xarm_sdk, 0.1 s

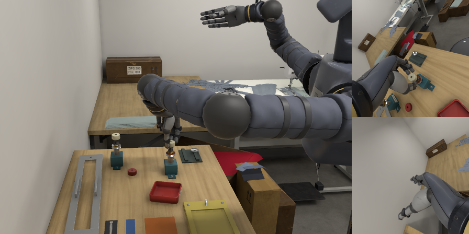R 462 -292 462, 91 37 -17, 37 -93 -4, 96, tips 15 -12 123, 21 106 124, 4 106 125, -13 107 122, -28 104 102. L 534 52 107, 0 0 -100, 20 98 0, 29, tips 15 -25 124, 24 -68 125, 6 -69 125, -10 -40 66, -21 -40 60. Base. Camera 345 1055 545, 16 -93 -33, -98 -17 1
right.set_servo_cartesian([462.3, -291.5, 461.6, -165.9, -79.8, 7.6])
right.set_gripper_position(850)
right.move_thumb(14.9, -12.0, 123.1)
right.move_index(21.1, 105.6, 124.2)
right.move_middle(3.9, 106.3, 125.3)
right.move_ring(-12.6, 106.7, 121.6)
right.move_little(-28.2, 104.4, 102.2)
left.set_servo_cartesian([533.5, 51.9, 106.5, 179.8, -0.2, 168.4])
left.set_gripper_position(253)
left.move_thumb(14.7, -24.9, 124.4)
left.move_index(24.2, -68.2, 125.3)
left.move_middle(6.2, -68.7, 125.4)
left.move_ring(-9.8, -40.0, 65.8)
left.move_little(-21.4, -39.5, 59.6)
base.move(0.0, 0.0, 0.0)

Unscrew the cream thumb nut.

right.set_servo_cartesian([462.4, -292.3, 461.4, -165.7, -79.8, 7.5])
left.set_servo_cartesian([533.3, 50.5, 106.4, 179.8, -0.3, 141.9])
left.set_gripper_position(255)
left.move_thumb(14.7, -24.2, 124.4)
left.move_index(24.1, -67.9, 125.3)
left.move_middle(6.2, -68.2, 125.4)
left.move_ring(-9.8, -40.0, 65.7)
left.move_little(-20.8, -39.6, 59.0)
base.move(-0.1, 0.0, 0.0)
